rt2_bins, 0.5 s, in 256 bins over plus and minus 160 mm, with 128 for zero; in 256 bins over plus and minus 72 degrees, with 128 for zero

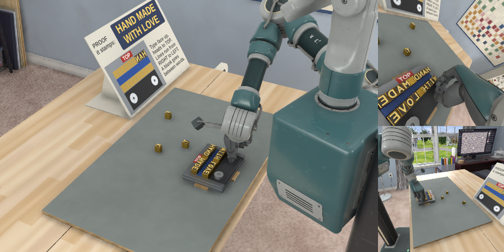R 377 -102 50, 3 -4 -100, 61 -79 5, 17, tips 15 30 125, 24 61 126, 6 63 125, -10 40 65, -21 39 58. Camera -283 707 885, 59 -57 -58, -70 -72 0

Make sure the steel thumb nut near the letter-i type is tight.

0 128 130 127 128 128 103 253 129 133 125 127 124 126 128 124 126 128 128 125 129 129 126
